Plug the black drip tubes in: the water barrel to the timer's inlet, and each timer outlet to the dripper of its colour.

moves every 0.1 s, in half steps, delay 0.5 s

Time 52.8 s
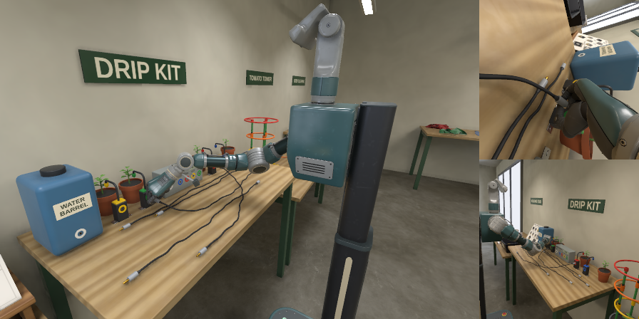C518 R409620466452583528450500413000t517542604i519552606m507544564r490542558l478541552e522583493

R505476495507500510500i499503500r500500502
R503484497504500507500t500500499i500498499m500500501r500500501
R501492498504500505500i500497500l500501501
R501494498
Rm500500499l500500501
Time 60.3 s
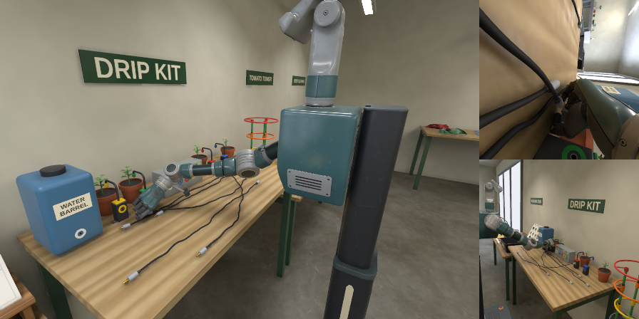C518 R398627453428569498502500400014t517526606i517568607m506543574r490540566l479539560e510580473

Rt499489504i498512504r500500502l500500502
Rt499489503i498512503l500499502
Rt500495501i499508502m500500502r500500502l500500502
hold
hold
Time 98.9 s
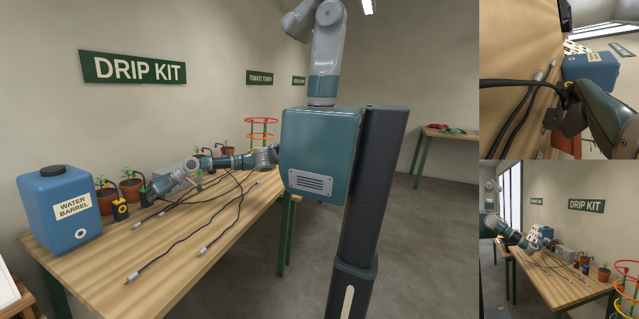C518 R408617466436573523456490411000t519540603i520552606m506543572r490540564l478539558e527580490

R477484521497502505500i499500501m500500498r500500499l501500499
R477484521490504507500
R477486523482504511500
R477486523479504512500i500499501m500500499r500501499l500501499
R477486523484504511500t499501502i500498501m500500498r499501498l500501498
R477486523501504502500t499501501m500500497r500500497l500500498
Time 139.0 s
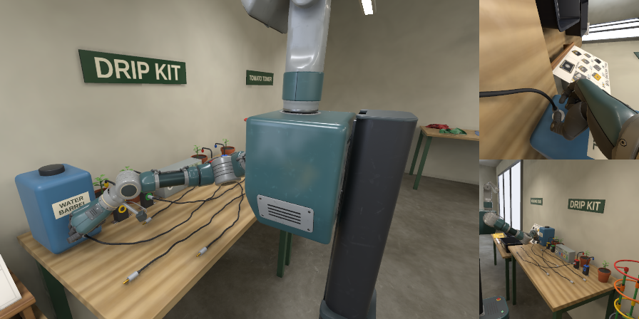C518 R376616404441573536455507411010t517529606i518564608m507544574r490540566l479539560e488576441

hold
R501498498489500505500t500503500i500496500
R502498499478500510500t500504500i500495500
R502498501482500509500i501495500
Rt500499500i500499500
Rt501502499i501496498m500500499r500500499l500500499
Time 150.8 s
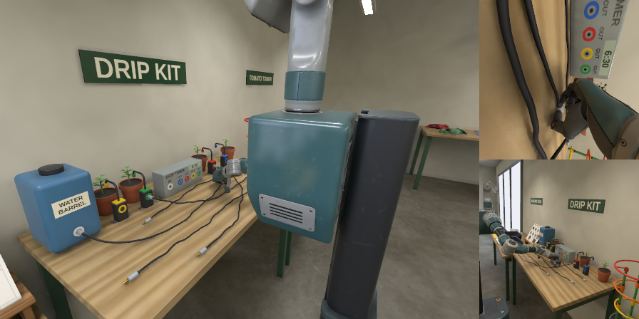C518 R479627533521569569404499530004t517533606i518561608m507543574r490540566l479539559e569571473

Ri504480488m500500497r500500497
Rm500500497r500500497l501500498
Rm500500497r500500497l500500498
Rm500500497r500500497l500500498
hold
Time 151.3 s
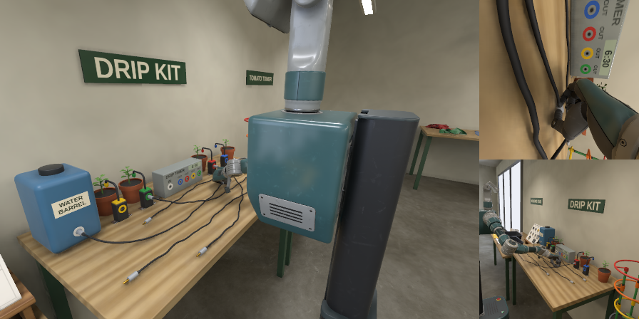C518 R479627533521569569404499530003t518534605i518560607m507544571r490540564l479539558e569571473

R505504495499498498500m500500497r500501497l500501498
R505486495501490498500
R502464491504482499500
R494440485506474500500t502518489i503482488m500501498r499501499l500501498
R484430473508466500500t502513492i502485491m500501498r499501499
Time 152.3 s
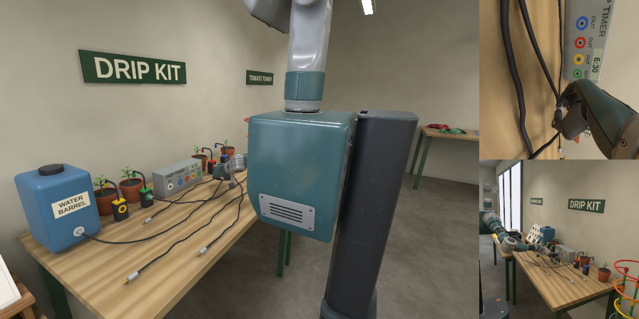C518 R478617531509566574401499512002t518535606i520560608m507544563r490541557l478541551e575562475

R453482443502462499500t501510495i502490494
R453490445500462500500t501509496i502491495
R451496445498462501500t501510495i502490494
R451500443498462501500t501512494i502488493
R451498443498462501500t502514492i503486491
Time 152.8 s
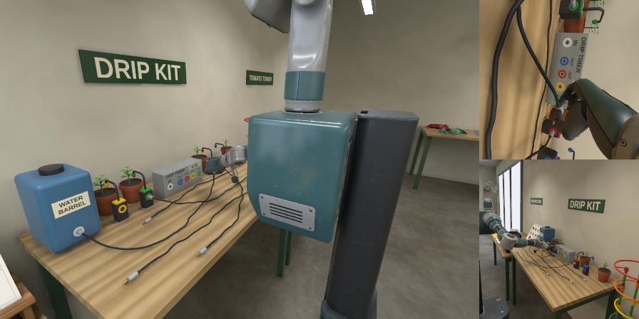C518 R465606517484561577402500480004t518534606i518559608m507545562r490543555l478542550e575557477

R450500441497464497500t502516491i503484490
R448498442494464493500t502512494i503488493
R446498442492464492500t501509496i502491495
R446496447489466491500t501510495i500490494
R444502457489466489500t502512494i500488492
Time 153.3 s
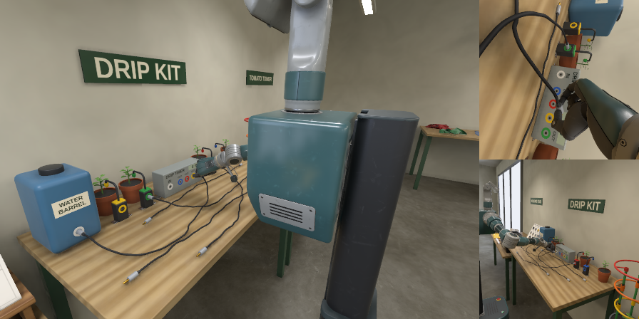C518 R451605503460562568414501448004t518534606i518559608m507545562r490543555l478542550e570555479

R444502472489468489500t501510495i500490494
R455504488492474492500t502512494i501488493
R470502498495482495500t502514492i502486491
R484500502497488497500t502516491i503485490
R490498503498494499500t501512494i502488493
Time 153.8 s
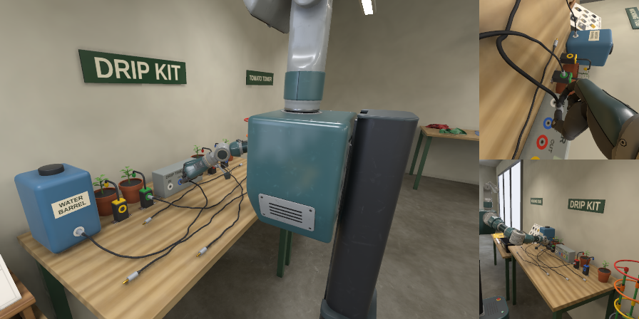C518 R437606490447569549434502425003t518534606i519559608m507545562r490543555l478542550e556552483

R496500499498496499500t501509496i501491495
R498500499
hold
hold
hold
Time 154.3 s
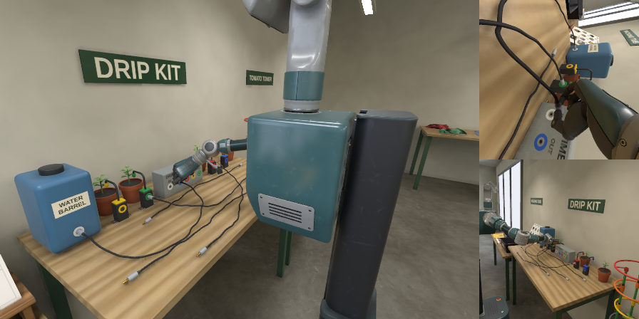C518 R429606489443574536446500416003t518534606i519559608m507545562r490543555l478542550e546556482

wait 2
R498512499499500498500
R492526502498500494500
R488538503496500493500
R488538501496502493500
R492530500496502495500e476510496
R496518499499500496500
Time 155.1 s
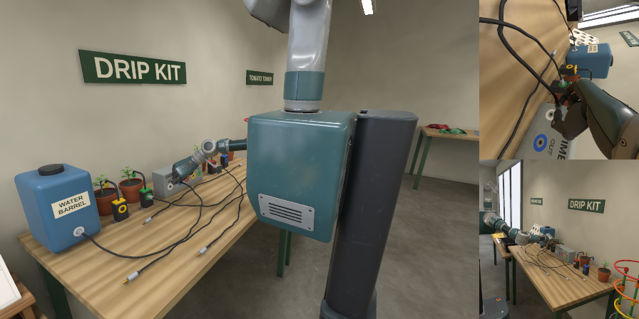C518 R428607490443574535447500415004t518534606i518559608m507545562r490543555l478542550e545557482

R498506499
hold
hold
hold
hold
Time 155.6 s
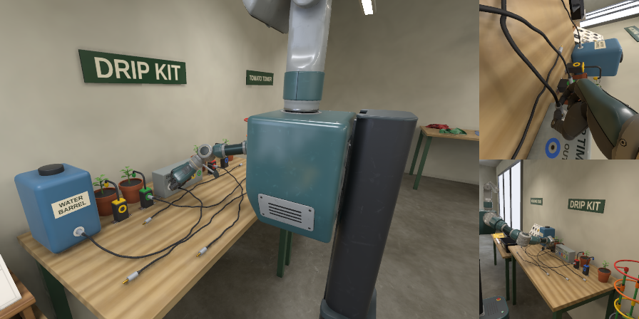C518 R426616491448578533446500416004t518534606i518559608m507545562r490543555l478542550e539560481

R498496499504494505500
R492496500505486509500
R490498503504488507500
R490498503
R492496502
R492496502
R492496502
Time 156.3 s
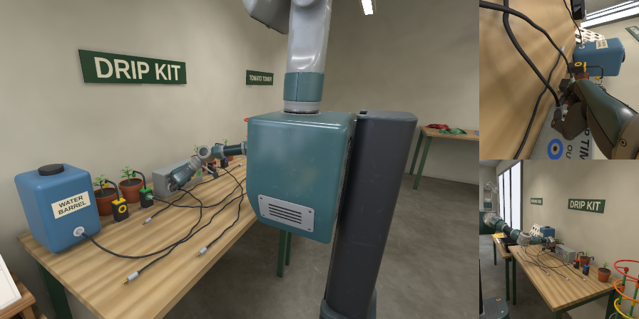C518 R425616491445577533449500414004t518534606i518559608m507545562r490543555l478542550e539561480

R494498502
R496496501
R496496501t499511494i502489493
Rt500513493i503487492l500500501
Rt500516492i503485491
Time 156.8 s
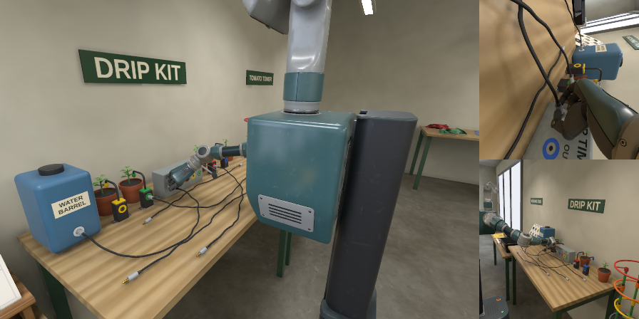C518 R422616492442576531452500412004t518534606i518559608m507545562r490543555l478542550e536562479

Rt500517490i503484489
Rt501519489i502482488
R498498499t501520488i502481487
hold
Ri504481487
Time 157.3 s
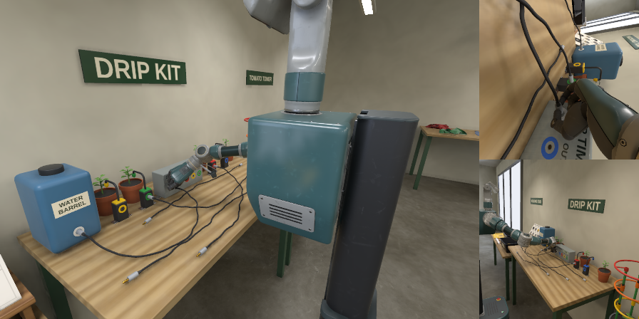C518 R422616493443576531452500412003t519534606i520559608m507545562r490543555l478542551e535562479

R496498501t502525483i504477483m500500501
R492498502t503526482i505476481
R489496505502500501500t502528481i505475481
R488494508503502503500
R490494509
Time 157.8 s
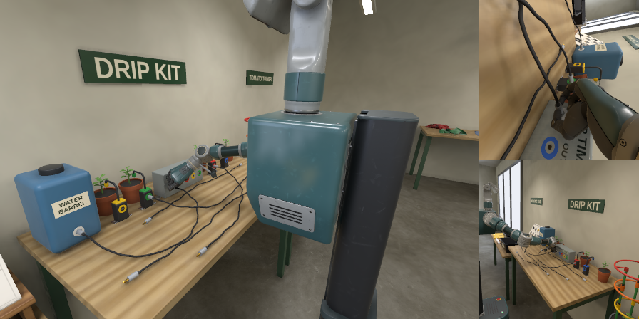C518 R422616493443576531453500412003t519534606i519559608m507545562r490543555l478542551e535562479

R493494506
R493494506501500502500
hold
hold
hold
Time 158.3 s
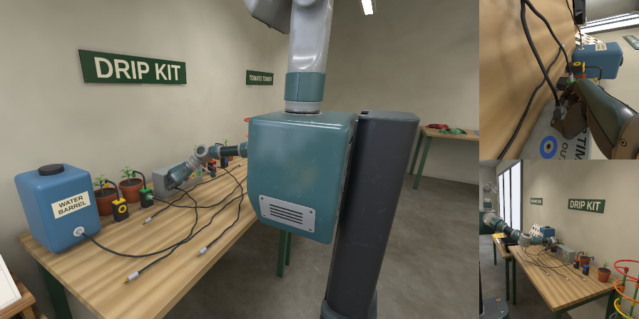C518 R421616494442575532452501412003t520534607i519559608m507545563r490543555l478542551e534563479

R499496502t500517490i503484491
R504498499502502501500t500502499i500498499
R516504489508498500500t500499500i500501500
R524508481513496496500t500498500i500502500
R521508480512496497500t500498500i500502500
Rt500497500i500502500
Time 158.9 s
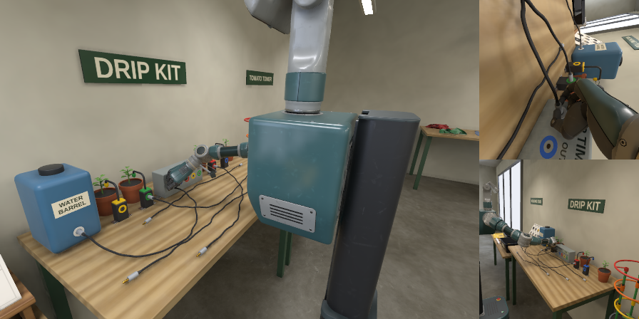C518 R421616494442575532453500412003t520534607i519559608m507545563r490543555l478542551e534563479

Rt500498500i500502500m500499503r500498502l501499502
Rt499499499m500498507r500499503l500499502
Rm500498507r500498507l501498505
Rt499500500m500500506l500499503
R501498498498500501500t499503500i500497500m500500505r500499507l501498506
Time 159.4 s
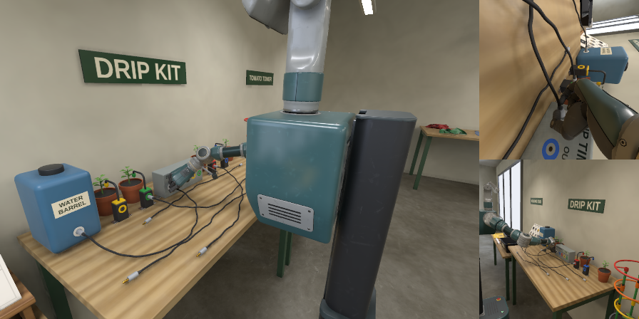C518 R424617491442573536454507411006t520532607i518561608m507545563r490543555l478542551e539562480

R501496498487500506500t499505500i500494500
R501494496478500510500
R503496495482500509500i501496500
Rt500501498i501497497
Rt501506496i502492495m500500498r500500497l500501498
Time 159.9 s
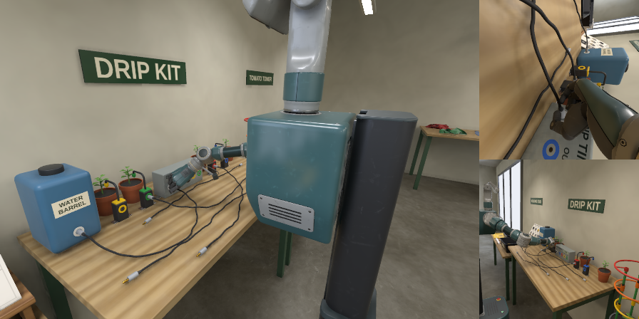C518 R424617491442573536454507411008t518531607i518563608m507544571r490540562l478540556e539562480

Rt501511494i502488493m500500497l501500497
Rt501512494m500500497r500500497l501500497
Rt500512494m500500497r500500497l501501497
R501496498t500507497i501495498m500500497r500500497l501500497
Rt499505498i500496499m500500497r500500497l500500498
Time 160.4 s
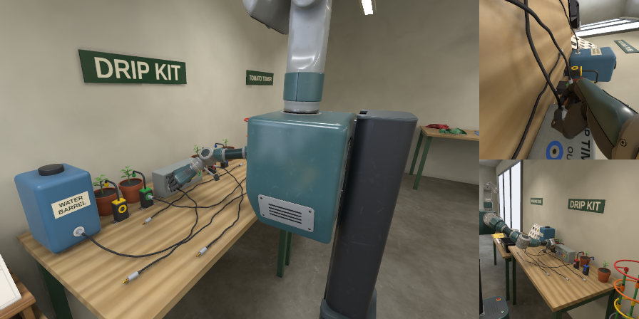C518 R424617491438573527454494411001t518534606i519557607m507543574r490540566l479539560e540565478

Rm500500497r500500497l500500498
Ri501496499m500500497l500500498
Rt499503498i500497499m500500497r500501498l500501498
R498496499t499503499i500498500m500501498l500501499
R494494502497500503500t499502499m500501500r499502500l500501500e491498498
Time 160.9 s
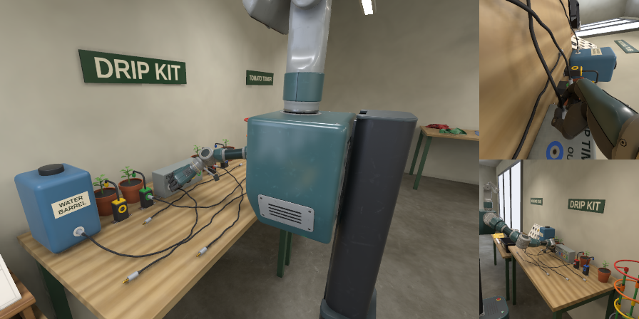C518 R424617491438573527454495411000t519537606i519553606m507543569r490540561l479540555e540565478

R492492502495500504500m500500502r499501501l500500501
R491492505495500504500r500501502l500500502
R489492505502500499500
R488490508510502497500t498503499r500500501
R488490508512502497500t499505498i501496499r500500499
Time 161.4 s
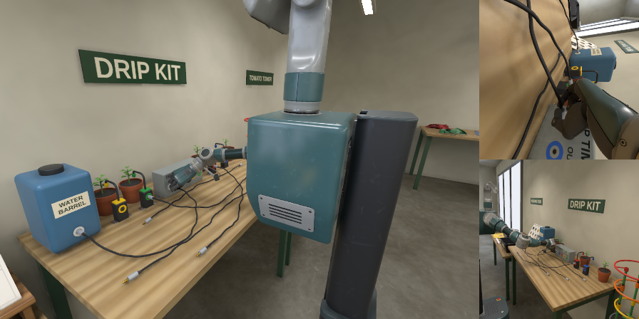C518 R424617491438573527455494411000t519536606i519554607m507544565r490541558l479540552e539565478

Rt499506498i501496499m500501498r500500498l500501498
Rt498507497i501495498r500501497
Rm500501497l500501498
R488490508499500502500t498507497i500494498
R486488510491502507500r500501499
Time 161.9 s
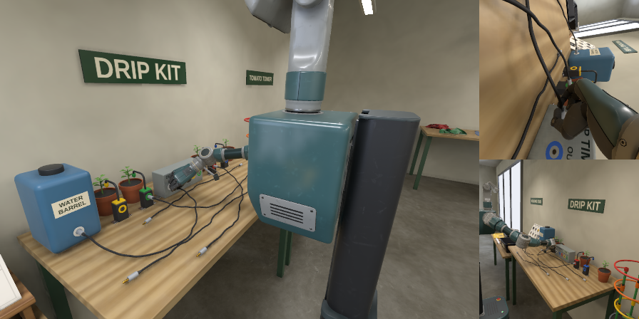C518 R424616491438574528455495411000t520536606i519554607m507544567r490542560l478541554e538564479

R485488513488502508500t498508497l500500499
R482486516499502502500i501494498
R480484516513502496500
R478484519506502500500t498508496
R476484519493502506500i501493498
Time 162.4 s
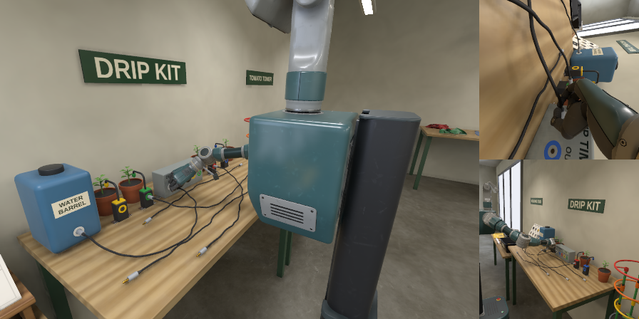C518 R424616491438574527455495411000t520536606i519553606m507545563r490543557l478542552e538564478

R477484521490502509500
Rt498509496i501492498
Rt498510495i501491497
hold
R476484519499504502500t498510495
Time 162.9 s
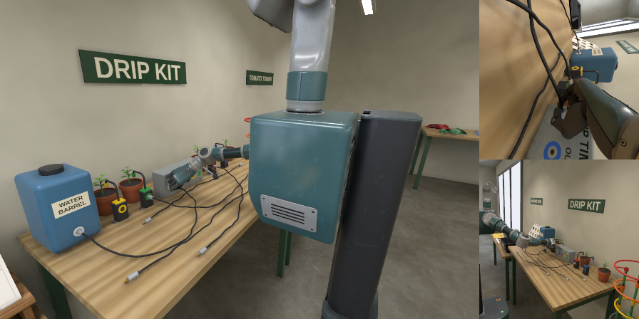C518 R423616491438574526455494411000t521537605i519553605m507545563r490543556l478542551e537565478

R479486514490504507500i497493498m500500499
R479484514484502511500t496506497i496494498
R480484512497502503500t496503499i496496499
R479480512513502496500t496501500i497496500
R479480514525502491500t496500501i498497500e485464514
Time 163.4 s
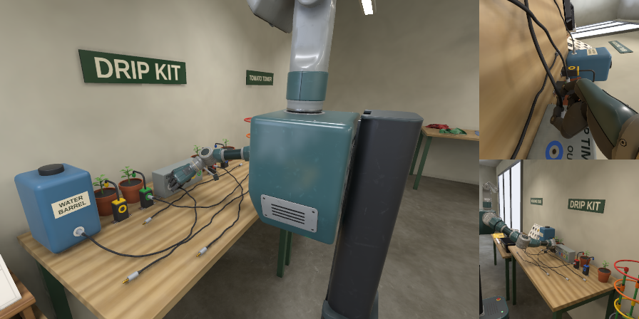C518 R423616492436573523455490411000t523539604i524552604m507545563r490543556l478542551e537566477

R480478516523502492500t497500501i499498501m500500501l501500501
R480478518504502501500t497500501i500499501m500500502r500499501
R480478518484504511500t497500501m500499503r500499502l501499502
R480478518482504511500i500500501m500499503r500499503l501499502
Rt497499501m500499503r500499502l500499502
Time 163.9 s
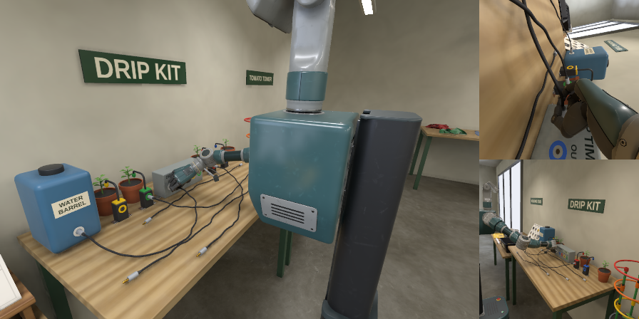C518 R423617491436573523455489411000t521539604i520552606m507545562r490543556l478542551e536566478

Rr500499502l500499502
Rt497500501i499499501
R482480516i500498501
R491486507504502501500t497498501i499501501m499500502r500500501l500500501
R503492497510502497500t497495502i499506502m499500505r500500502l501499502
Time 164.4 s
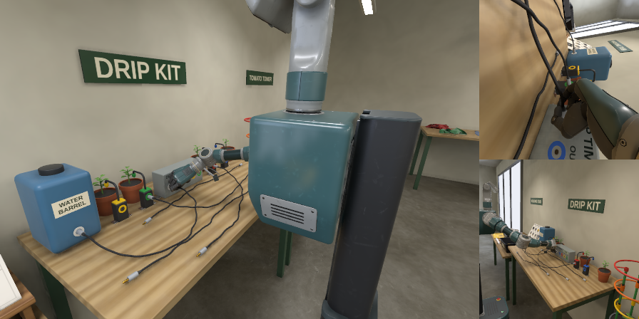C518 R423617492436573522456487411000t521539604i520553606m507544566r490542559l479541553e536566477

R505496495517502493500t497492503i498510502m500500506r499501504l501498503
R504496493520500490500t497492503i498510502m500500505
R504498493516500491500t498494501r500500502l500500502
R505498495510500493500i500502500r500499501
R503498497505500496500t500500499
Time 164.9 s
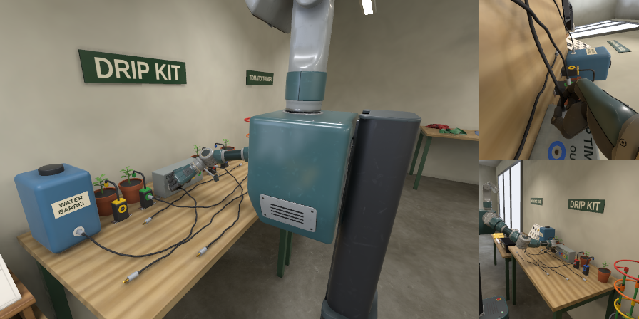C518 R423617491436573524455490411000t520538605i519554606m506543569r490541561l479540556e538566478

Rt500502499i500499499r500499501l500501501
hold
Rt500501500r500499501
hold
hold
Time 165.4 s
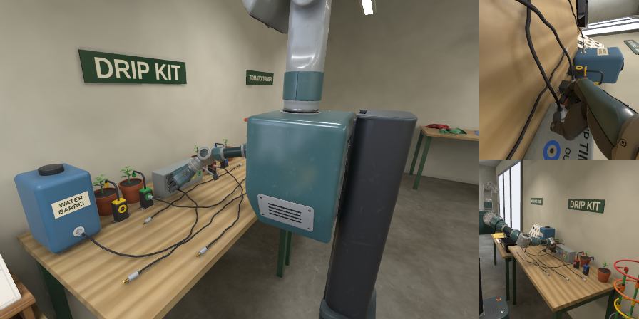C518 R424617491441573533454503411009t517529607i518564608m506543574r490541565l479539559e539562480

R501500496493500504500t500504500i500495500
R500502494486500508500
R500504494487500506500t500504500
Rt500499499i500499499
Rt501504497i501496497m500500498r500500498l500500499
R501496498501500502500t501509495i502491495m500500497r500500497l501500497
Rt501513493i502489494m500500497r500500497
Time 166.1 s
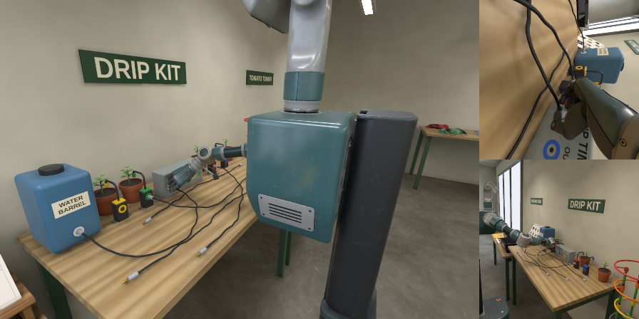C518 R424617491439573531454500411005t517533607i518561608m506543574r490540566l479539559e539564479

Rt500509496i501492497m500500497r500500497l501501497
Rt500506497i501494498m500500497r500500497
R501498496t500507497m500500497r500500497l500500498
Ri501493497m500500497r500500497l500500498
Rt500508496i501492497m500500497l500500498
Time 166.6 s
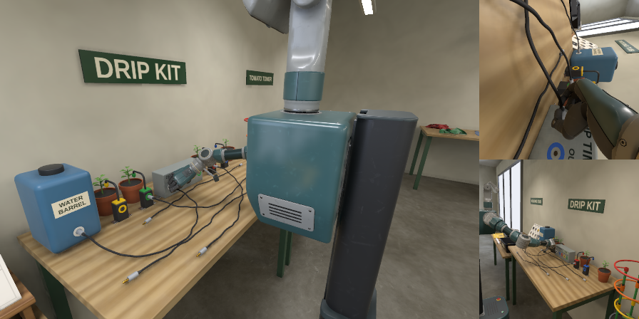C518 R424617491437573528454495411000t518537604i519555605m506543572r490540564l479539557e539565478

Rr500500498
R499498498501500498500t500505497i501496498m500500501r500500501l500500501
R499498498503500497500t500499500i500503500m500500505r500500502l501499504
R499496498507500496500t500494502i499508502m500500504r500501505l500499503
R501494498508500498500t499493503i498508502
R501494496506500498500t500494501i499506501m500500502r500500504l500500502
